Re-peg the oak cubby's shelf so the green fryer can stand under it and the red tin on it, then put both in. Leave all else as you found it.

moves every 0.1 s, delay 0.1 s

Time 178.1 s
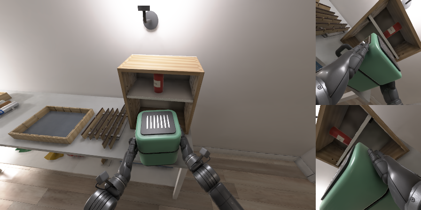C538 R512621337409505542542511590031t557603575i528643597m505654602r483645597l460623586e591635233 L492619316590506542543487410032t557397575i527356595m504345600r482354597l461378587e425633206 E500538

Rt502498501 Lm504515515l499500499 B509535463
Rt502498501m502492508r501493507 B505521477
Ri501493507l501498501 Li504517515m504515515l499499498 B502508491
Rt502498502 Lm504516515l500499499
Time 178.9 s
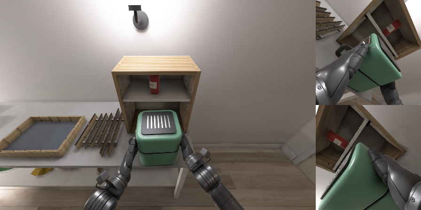C538 R512621336409505542542511590030t556603575i527643597m505653602r483644598l460622586e586635231 L491618316590507542543488411030t556396575i527356596m504346601r482355598l460377585e420633208 E500538

R481492496l501500498 Lm504517515
Rl500501497
Rt502498501m502493507l501502496 Lm504517516
Rl500502495
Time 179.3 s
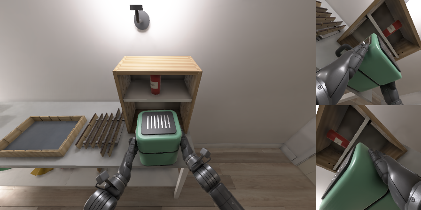C538 R512621336409505542542511590029t556604574i526643597m504653602r482645597l460623585e587635231 L491619316590507542543487411030t556396575i527357597m504346601r482356598l460377585e421633208 E500538

Rl500503495 Li504517516r506512512
R483493498l500502495 L518490501
R482494505503497500500t505497502m501492508l500503494 L516490509506515498500
R482494513504499500500l499503494 L514490519507517498500
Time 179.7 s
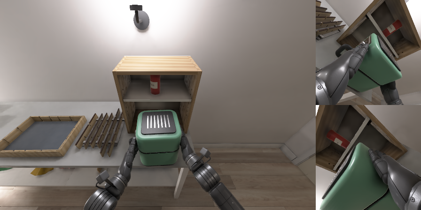C538 R512621337409504542542511590030t554604574i527644597m505654601r482646596l460625583e587635231 L491619317590506542543487410030t556396575i527356597m504346601r482356598l460377585e421633209 E500538

R481494520504500500500l499502495 L513490526507518498500i504518516m505518516r506512511
R481493524504499500500l499500500 L513489529506517498500
R482493525t502498502i501494506m501492509r502492508l500499501 L515488528506515498500
R483492527r502492509 L518487528
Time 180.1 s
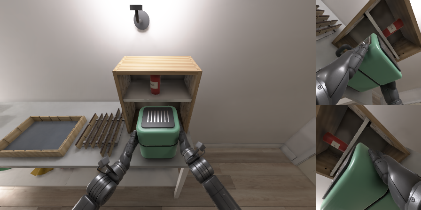C538 R512621346412503547547510588030t556604574i527644596m504654601r482646596l460625583e581637235 L490619327593506537537488408030t556396575i527357597m504347602r482356599l460377585e414633221 E500538

R484491533503496499500 L520488533
R484491538504496499500t501499501m502491510l500499500 L520487539i505516514r506510509
R484491543r503492509l500499501 L520487544506513498500i505516513
R483491545t501499501r503492508e498486552 L519487545
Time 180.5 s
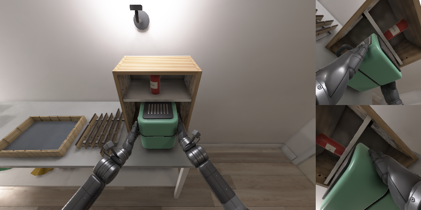C538 R512621361412504547547509588030t555604574i526643597m504654602r482645597l460623585e580636248 L489619342593506536537489408029t556396575i527357598m504347602r482357599l460377585e412634236 E500538

R483490544l500500499e498483551 L520487544r506509508
R483490541l500500499e496481548 L520487541506512498500m505516514
R483489539504495500500t501499501m502492508l500500499e493480545 L521486539i504514512
R482489538t500499501l500500498e492478545 L521487538m504515514r505507507
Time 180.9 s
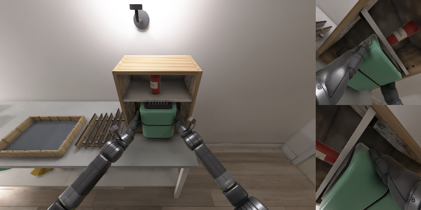C539 R512621379412504547547509588029t554604574i526643597m504653602r482645598l460623586e579631264 L489619360593505536536489407028t556396575i527359599m505348603r483357600l460377585e412631253 E500538

R482489536l500500498e491477543 L521486536506512499500
R482490530t499499501l500500498e491478537 L521488529m504514513r504506507
R482493519t499500501i502495506r504492508l500501497e492482528 L522490518i504513511
R483497508m503492508l500502496e494488518 L522494507i503512511r503506506
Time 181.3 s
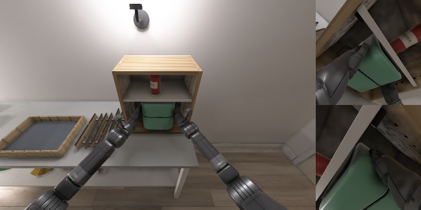C539 R512621394412503547547509588029t552605574i526643597m504653602r482645597l460623586e577624278 L489619376594505535535490407028t556396575i527359599m505348603r484357600l460377585e412625268 E500538

R483500500502496500500t500500501l500502495e495492512 L523496499i503512510m504513512r503507507
R483500497t498500501i502495505l500503494e495494510 L523496495504511498500i503511510r502504504
R483500496t498500501l500503495e496495508 L523495495i503511510r501506506
Rl499502497e496496506 L523493495503510498500i501511510m502513512
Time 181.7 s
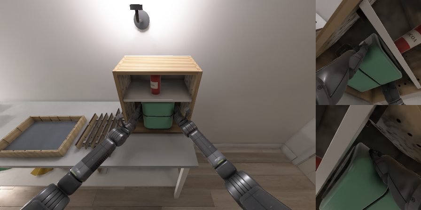C539 R512623397412503547547509588029t553605574i528643597m505653602r483645598l460624584e576622282 L489622378594505534535491407029t556396575i529358598m507347603r487356599l460377585e412623272 E500538

Rt499500501l499501499 Li500511510r499506506
Rt498500501 Li500510510m500513512
R484497494t498500501r501493507l500500499 Li499510510r498506505
R489497494502497501500t497500501i500495505 L517492494i499510510m500513512r497505505
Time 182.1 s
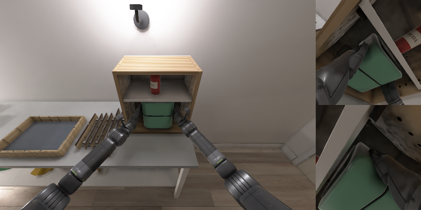C539 R512624397412504547547508588029t553605574i528644597m505653602r484645598l459625583e576621282 L489622379594505535535491407029t556396575i529357598m506347602r486356599l460377585e413623272 E500538

R496497495502498501500t496501501i499495505r500493507l501499502 L508493496i499510510r497505505
R503497497501500501500i499495505m501492508l500499502 L499493498m500513512r497505505
R510496499501502501500 L491493499i500509508r497503503
R516497498501502501500t503499500i499496504r500495505l500499501 L486494498i500506505r498502501
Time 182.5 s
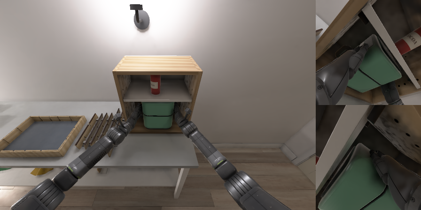C539 R514624397413503548548508587025t549606575i527640600m506650606r484641601l460624584e576622282 L487621379595504531532492405025t556396575i527362603m504352607r483360602l460377585e409619274 E500538

R522498495501502500500t505499499i499502498m500496504r499500501l500501499 L483495496i500502502m502509507r500496496
R520498482t505499499i500505496m499505495r499505495l500501499 L486497483i499495495m501506505r501495495
R510497466t504499499i500505495m498507493r499506494l500499500 L492497466i499492493m500492493
R503497452m498507493r499504495 L498497451i500493492m499488490r500498498
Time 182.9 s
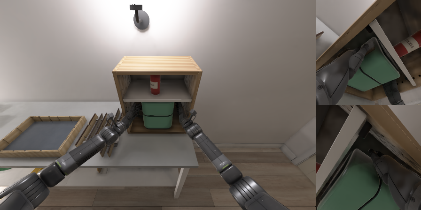C539 R520623393414503551551507586026t554604574i527643598m506648608r483641601l460624584e579624278 L480620376596503527527492404019t556396575i527363604m505361615r482357599l460377585e399611276 E500538

R501496446i500502498l500499500 L499496446i500495495m499487488
R501496445i500502497r500501499 L499496445
R501496446 L499497446
R502496447 L499496447
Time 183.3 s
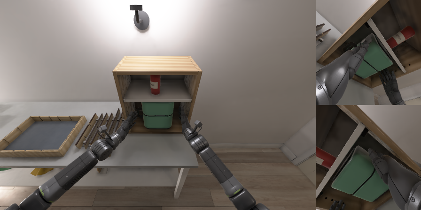C538 R520622373414503551551507586029t556604574i527642599m504653602r482645598l460623585e583632261 L480619356596503527527492404030t556396575i527356597m505347603r482355597l460377585e395619259 E500538

R504495446 L497495447e490503452
R507493446 L494492447i500500499e488497451
R509492447 L492492447
R509491451 L492491451
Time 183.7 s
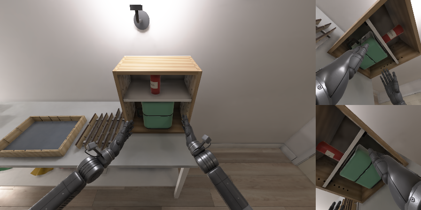C538 R522620352414503551551507586028t556604574i526641600m504653602r483645598l460623585e586635242 L478617335596503527527493404030t556396575i527357597m504347602r482355597l460377585e392621239 E500538

R509492455 L492492455
R507493463 L493493463
R505496472 L495495473i500500501
R503497485 L498497485
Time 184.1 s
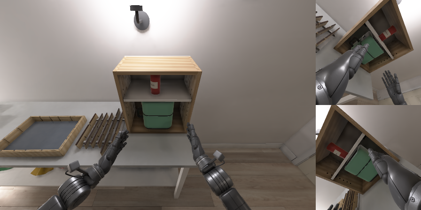C538 R525617335414503551551507586028t556604574i526641600m504653602r483645598l460623585e589634225 L474614318596503527527493404030t556396575i527356596m504347602r482355597l460377585e389617221 E500538

hold
hold
L500500502i500500499
hold
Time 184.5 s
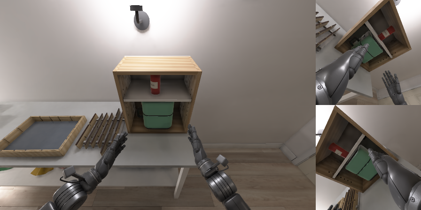C538 R526616332414503550550507586028t556604574i526641600m504653602r483645598l460623585e590633220 L474613315596503526526493404030t556396575i527356597m504347602r482355597l460377585e388615217 E500538

R501500500 Li500500499
hold
hold
hold
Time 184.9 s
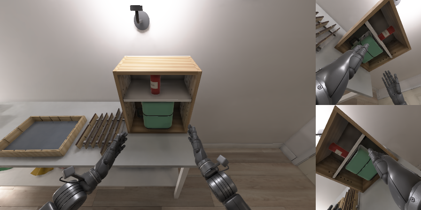C538 R526616332414503550550507586028t556604574i526641600m504653602r483645598l460623585e590633220 L474613315596502526526493404030t556396575i527357596m504347602r482355597l460377585e388615217 E500538

hold
hold
hold
hold
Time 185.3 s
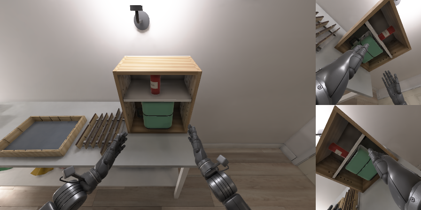C538 R526617332414503550550507586028t556604574i526641600m504653602r483645598l460623585e590633220 L474613315596502526526493404030t556396575i527357596m504347602r482355597l460377585e388615217 E500538

hold
R500500501
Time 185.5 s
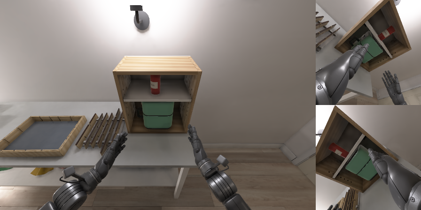C538 R526616332414503550550507586028t556604574i526641600m504653602r483645598l460623585e590633220 L474613315596502526526493404030t556396575i527357596m504347602r482355597l460377585e388615217 E500538

done
